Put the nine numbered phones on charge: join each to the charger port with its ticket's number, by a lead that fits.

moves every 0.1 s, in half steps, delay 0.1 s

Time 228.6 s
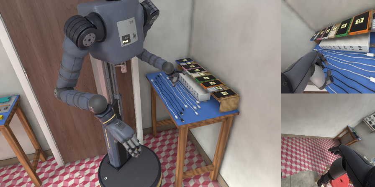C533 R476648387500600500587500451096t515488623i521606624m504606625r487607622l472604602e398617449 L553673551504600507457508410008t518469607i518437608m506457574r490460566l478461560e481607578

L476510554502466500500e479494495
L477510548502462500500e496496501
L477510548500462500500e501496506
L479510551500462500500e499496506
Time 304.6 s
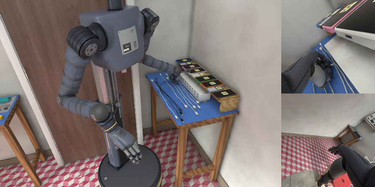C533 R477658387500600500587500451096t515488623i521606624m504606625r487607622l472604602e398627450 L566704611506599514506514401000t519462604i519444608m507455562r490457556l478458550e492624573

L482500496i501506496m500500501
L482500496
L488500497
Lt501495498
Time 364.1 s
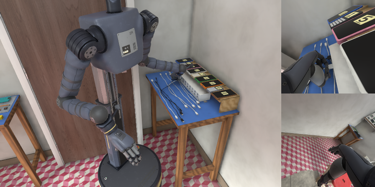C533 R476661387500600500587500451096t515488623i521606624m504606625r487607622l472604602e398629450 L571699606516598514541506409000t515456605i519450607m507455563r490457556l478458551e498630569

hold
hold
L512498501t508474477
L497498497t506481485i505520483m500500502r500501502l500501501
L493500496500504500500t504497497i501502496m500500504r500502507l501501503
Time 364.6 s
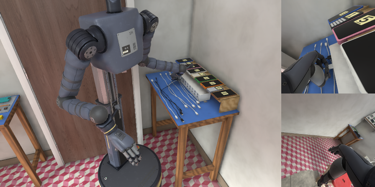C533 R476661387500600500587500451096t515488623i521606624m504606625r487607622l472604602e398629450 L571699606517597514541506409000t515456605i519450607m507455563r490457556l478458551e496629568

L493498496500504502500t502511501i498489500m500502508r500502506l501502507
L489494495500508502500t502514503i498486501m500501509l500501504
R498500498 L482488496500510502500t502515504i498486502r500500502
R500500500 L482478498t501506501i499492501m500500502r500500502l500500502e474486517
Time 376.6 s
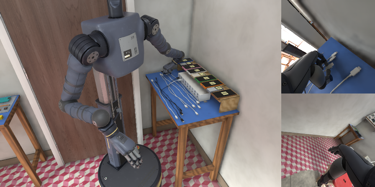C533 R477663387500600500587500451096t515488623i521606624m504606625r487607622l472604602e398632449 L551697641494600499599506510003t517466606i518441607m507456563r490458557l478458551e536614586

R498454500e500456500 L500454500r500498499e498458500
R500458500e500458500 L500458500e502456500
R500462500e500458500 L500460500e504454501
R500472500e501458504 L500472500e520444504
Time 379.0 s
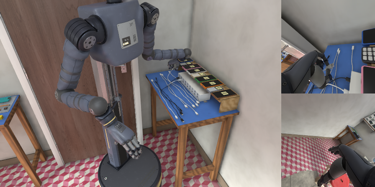C533 R476651387500600500587500451096t515488623i521606624m504606625r487607622l472604602e398619450 L561676612497599512579510439001t517464605i521441608m507455562r490457556l478458550e505620569

L517514452504538501500
L516522456502538498500
L515528460502536498500
L512536466504536501500
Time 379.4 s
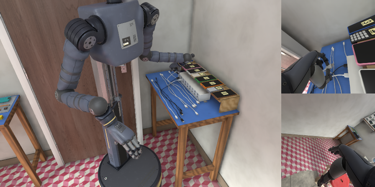C533 R476651387500600500587500451096t515488623i521606624m504606625r487607622l472604602e398620449 L564680603500599515560512420001t517464605i521441608m507455562r490457556l478458550e500620569

L510544474504536501500t505486493i501516489
L506550483504536501500
L505550487504536501500
L506548489502530498500e494494507
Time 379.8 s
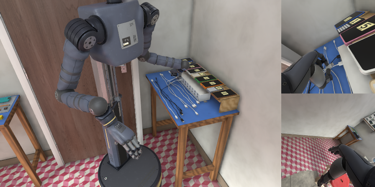C533 R476651387500600500587500451096t515488623i521606624m504606625r487607622l472604602e398620449 L566688598503598517539514409001t519464606i518441608m507455562r490457556l478458550e498620569

L508544492502522498500
L511532496500512500500
L513520499
L512508501
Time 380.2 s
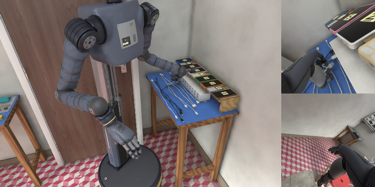C533 R476651387500600500587500451096t515488623i521606624m504606625r487607622l472604602e398619450 L569697596506598518523516404002t520464606i518441608m507455562r490457556l478458550e499620569

L506504499
hold
L500500502
Lt501486493
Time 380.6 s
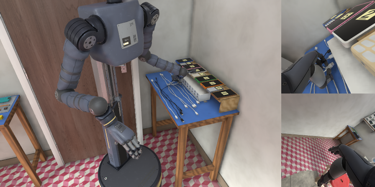C533 R476651387500600500587500451096t515488623i521606624m504606625r487607622l472604602e398619450 L570698596506598517523516404002t520464606i518441608m507455562r490457556l478458550e500620568

hold
hold
hold
hold
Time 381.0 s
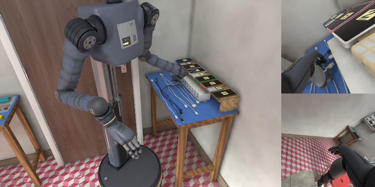C533 R476651387500600500587500451096t515488623i521606624m504606625r487607622l472604602e398619450 L570698596506598517523516404002t520464606i518441608m507455562r490457556l478458550e500620568

hold
L506498501503510507500
L512498503505520513500
L516498503505522513500
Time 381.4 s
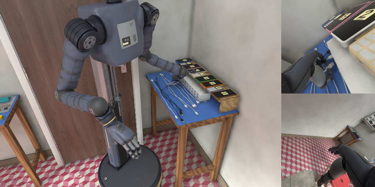C533 R476651387500600500587500451096t515488623i521606624m504606625r487607622l472604602e398619450 L571698597503598519516518403002t519464606i518441608m507455562r490457556l478458550e502619570

L514500501504518511500
L512498503
L510500502
L508500502500498500500t500486493
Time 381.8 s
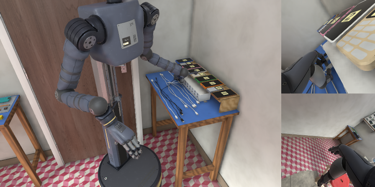C533 R476651387500600500587500451096t515488623i521606624m504606625r487607622l472604602e398619450 L573698597500598521507521402002t519464606i518441608m507455562r490457556l478458550e503619571

L508500500500494500500
L508500500500492500500
L508500502500492500500
L508500502500492500500
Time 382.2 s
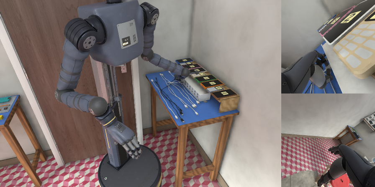C533 R476651387500600500587500451096t515488623i521606624m504606625r487607622l472604602e398619450 L574698597498598521511521403002t518464606i518441608m507455562r490457556l478458550e506619570

L510500502500492500500
hold
hold
hold
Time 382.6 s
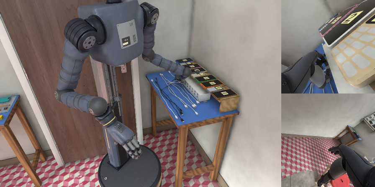C533 R476651387500600500587500451096t515488623i521606624m504606625r487607622l472604602e398619450 L575698597497598520515521403002t517464605i518441608m507455562r490457556l478458550e508620568

hold
L510500502500494498500
L514500503500488500500t504483492i505519486
L516500503500488500500t504483491i505520485
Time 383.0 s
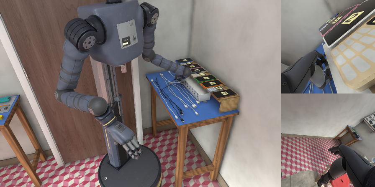C533 R476651387500600500587500451096t515488623i521606624m504606625r487607622l472604602e398619450 L575698598497598520519521404001t516464605i518441608m507455562r490457556l478458550e509621567

L516500503500490500500
hold
L514498503
hold
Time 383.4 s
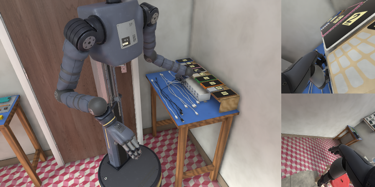C533 R476651387500600500587500451096t515488623i521606624m504606625r487607622l472604602e398619450 L575698598495598520524521405001t515464605i518441608m507455562r490457556l478458550e511621566

hold
hold
hold
L508500502t504489496i503513492
L502500500t501498499i501503499
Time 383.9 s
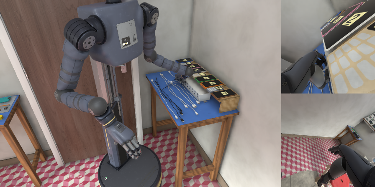C533 R476651387500600500587500451096t515488623i521606624m504606625r487607622l472604602e398619450 L575698598495598520524521405001t515464605i518441608m507455562r490457556l478458550e511621566

Lt500501500i499499500
L500500498498500498500t499503501i497498500
L489502495497500493500t500504500i499497499
L475504494494502489500i499498499
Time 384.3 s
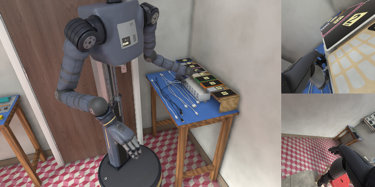C533 R477651387500600500587500451096t515488623i521606624m504606625r487607622l472604602e398619450 L575698598497598520524520405005t514466606i518438609m507455562r490457556l478458550e509621567

L476502497492502482500t500501499e452492514
L484502498491502477500i499498500m500500501e453490516
L490502498491504477500t502500500i500499500m500501505r500501502l500501501
L492502498490504479500t502501501m500501506r500502506l501502505
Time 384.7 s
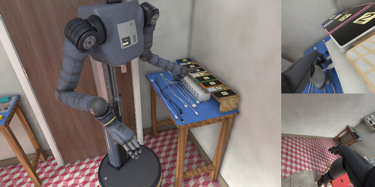C533 R476651387500600500587500451096t515488623i521606624m504606625r487607622l472604602e398619450 L572699597511598514524511404008t514468605i518436608m507455563r490457556l478458551e499619569

L498500500493502486500t502502501m500500506r500502504l501503505
L498500500497500493500m500500506r500503504l500502506
Lm500501505r500501505
Lt501500500l500500503
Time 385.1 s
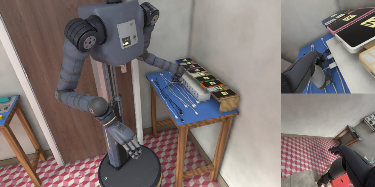C533 R476651387500600500587500451096t515488623i521606624m504606625r487607622l472604602e398619449 L571699596519598510524505403009t517470606i518436608m507456570r490460561l479461556e495619570

Lt501496500i501504500m500500502r500499504l501500502
Lt501495500i501505500
Li500505500r500500501l500500501
Li500505500
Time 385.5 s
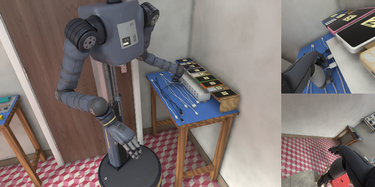C533 R476651387500600500587500451096t515488623i521606624m504606625r487607622l472604602e398619449 L571699596519598510524505403005t518467606i518439608m507456574r490460566l479461559e495619570

Li500505500
Lt500499500i501505500
L502502500t500498500i501505500
Lt500497500i501505499
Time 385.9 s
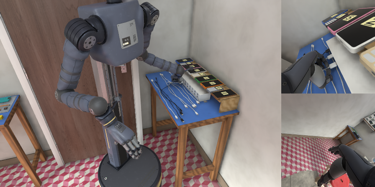C533 R476651387500600500587500451096t515488623i521606624m504606625r487607622l472604602e398619449 L571699596519598510524505403000t518465606i519445608m507456574r490460566l478461560e495619570

L500500500t500497500i501505499
Lt500497500i501505499
Lt499496500
Lt500495500i500504498
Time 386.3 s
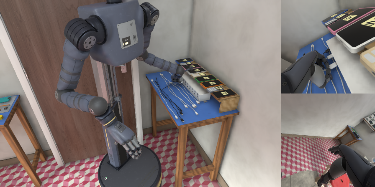C533 R476651387500600500587500451096t515488623i521606624m504606625r487607622l472604602e398619449 L571699596519598510524505403000t518463607i520449609m507456574r490460566l478461560e495619570

Lt500499499i500502498
Lt501490494i502511492m500500498r500500498l500499498
Lt502484489i503516487m500500497r500500497l501500497
Lm500500497r500500497l501499497
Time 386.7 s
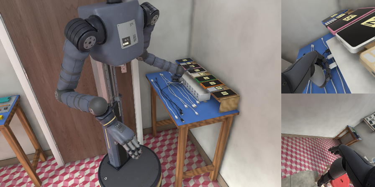C533 R476651387500600500587500451096t515488623i521606624m504606625r487607622l472604602e398619449 L571699596519598510524505403000t517460606i520451607m507456572r490460565l479461558e495619570

Li503513490m500500497r500500497l501499497
Lm500500497r500500497
Lm500500497r500500497l500500498
L502500500m500500497r500500497l500500498
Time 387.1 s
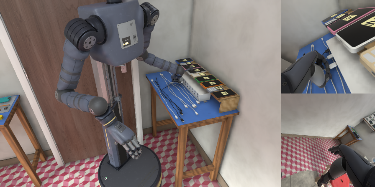C533 R476651387500600500587500451096t515488623i521606624m504606625r487607622l472604602e398619449 L571699596519598510524505403000t517460606i520451607m507456569r490460561l479460555e495619570

Lm500500497l500500498
L506500499500496500500m500500497r500499497l500499498
L508500500500492500500m500500497l500499498
L512498501500492500500t503484490i504515489
L514498501500492500500t503481487i504517486m500499498r499499499l500499499
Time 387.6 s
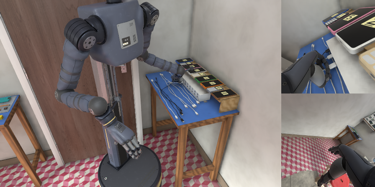C533 R476651387500600500587500451096t515488623i521606624m504606625r487607622l472604602e398619449 L572699596519598511527505404000t517460606i520451607m507456564r491459557l479459552e497620568

L518500502500492500500t504478484i505520483
L520500502500494500500t505476482i506522481r499499499
L522498503500494500500t506474479i506524477r500499499
L526498504500494498500t507472476i507526474r500498499
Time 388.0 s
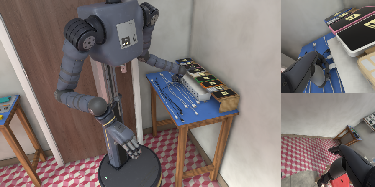C533 R476651387500600500587500451096t515488623i521606624m504606625r487607622l472604602e398619449 L572699596518598512532506405000t516459605i520451607m507455563r490458557l478458551e499620567

L528500502500494498500
L531498501500494500500
L528498502500494500500
L530498505500494498500t509474477
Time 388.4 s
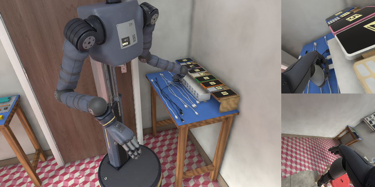C533 R476651387500600500587500451096t515488623i521606624m504606625r487607622l472604602e398619449 L573699597517598513537506407000t514457605i520451607m507455563r490457556l478458551e502621566

hold
hold
Li507527474
L530496505
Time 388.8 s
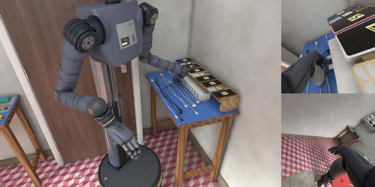C533 R476651387500600500587500451096t515488623i521606624m504606625r487607622l472604602e398619449 L573699597517598514541506409000t514456605i520451607m507455563r490457556l478458551e503622565

L526496504i507526474
L512496501t508482485i505519483m500500502r500501502l501501501
L497498497t505498497i501502496m500502504r500502505l500501503
L493498496t504511502i498488501m499501507r500504507l500502504
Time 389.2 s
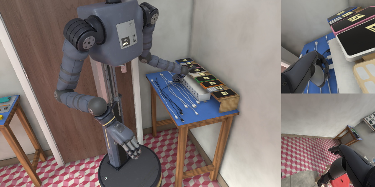C533 R476651387500600500587500451096t515488623i521606624m504606625r487607622l472604602e398619449 L573699596518597514540506408000t514457605i520450606m507456565r490458558l478459553e501622565

L491498494500504502500t504513503i498485501r500502507
L484494497500508502500t503513503i497485502m500500503l501501505
L478490497500510502500t500505500i498490501m500500502r500499503l501501504
L482474498i500499500m500500502
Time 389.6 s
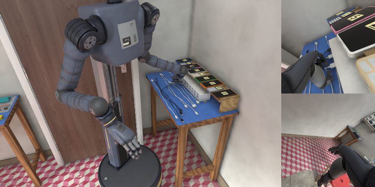C533 R476651387500600500587500451096t515488623i521606624m504606625r487607622l472604602e398619450 L571698595517598513536506407010t518470607i517435608m506456570r490460565l479461557e499621566

R502500500 L485464501498496500500i500503500m500500504r500500501e479490512
R502500500 L481460504496480501500t500499500l500500501e489492512
L472464508495468503500i500502500e498490518
L461476512495462503500e497494512
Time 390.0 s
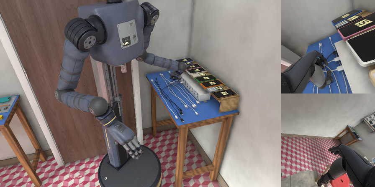C533 R477651387500600500587500451096t515488623i521606624m504606625r487607622l472604602e398619450 L566690596515598512546504411008t518469606i518436608m506457574r490460566l479461560e494619569

L451490518495462505500
L446498521495462505500
L446498521495462505500
L446498521495462503500
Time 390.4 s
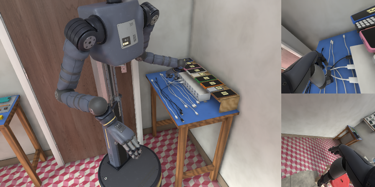C533 R476651387500600500587500451096t515488623i521606624m504606625r487607622l472604602e398619450 L557688600510599512566503425008t518469607i518437608m506457574r490460566l479461560e492619568

L447500519495462503500
L448500521495462505500
L448500521495462505500e494500499
L448500521495464505500
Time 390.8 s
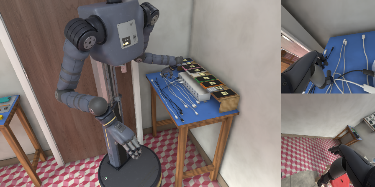C533 R476651387500600500587500451096t515488623i521606624m504606625r487607622l472604602e398619450 L545688604504599510585502447008t518469607i518437608m506457574r490460566l479461560e490620566

L446500521495464505500
L446500521495462503500
L446500521495462503500
L448500521495462505500
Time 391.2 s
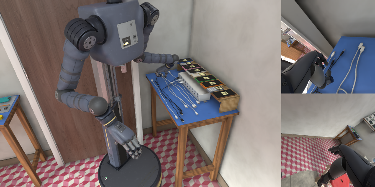C533 R476651387500600500587500451096t515488623i521606624m504606625r487607622l472604602e398619449 L532688609499600506597503475008t518469607i518437608m506457574r490460566l479461560e489620565

L448502521495462505500
L450504522495462503500
L451508520495464503500
L462520514497470503500
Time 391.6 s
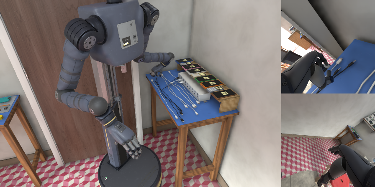C533 R476651387500600500587500451096t515488623i521606624m504606625r487607622l472604602e398619449 L521689613495600501600505502008t518469607i518437608m506457574r490460566l479461560e489620565

L478532507497478503500
L491532504
L500524502
L500516500500500500500
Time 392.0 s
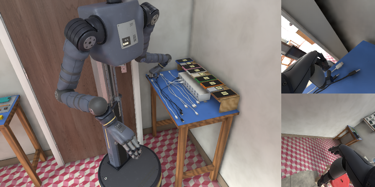C533 R477651387500600500587500451096t515488623i521606624m504606625r487607622l472604602e398619449 L518695614493600499599507512008t518469607i518437608m506457574r490460566l479461560e493620566

L500508500
hold
hold
hold
L495510515500492500500
